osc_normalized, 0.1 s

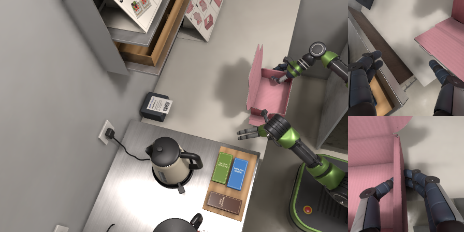R 539 -328 28, 74 4 -67, 5 -100 0, 3, tips 0 -18 142, 12 2 145, -12 2 144. L 551 59 110, 62 3 -78, -63 -57 -52, 100, tips 0 59 145, 12 -58 146, -12 -57 147. Base. Camera 471 605 1386, 30 -36 -88, -91 -38 -16

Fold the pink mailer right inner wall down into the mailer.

[0.000, 0.000, 0.000, 0.000, 0.000, 0.000, 0.99, 0.000, 0.000, 0.000, 0.000, 0.000, 0.000, 0.000, 0.000, 0.000, -0.002, -0.051, 0.037, -0.185, -0.006, 0.234, -0.59, 0.000, 0.000, 0.000, 0.000, 0.000, 0.000, 0.000, 0.000, 0.000, 0.000, 0.000, 0.000]
